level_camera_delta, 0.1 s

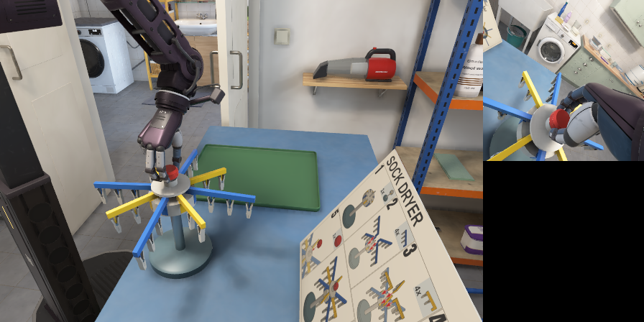R -142 333 517, 0 100 0, -42 0 -91, 27, tips 13 19 104, 20 58 106, 5 58 105, -9 35 48, -18 34 44. Base. Camera 556, -1 52 86, 100 1 0

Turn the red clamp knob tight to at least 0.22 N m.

R501501501500533500485t501509498i499495499m500496499r500500500l500500500 B500500500
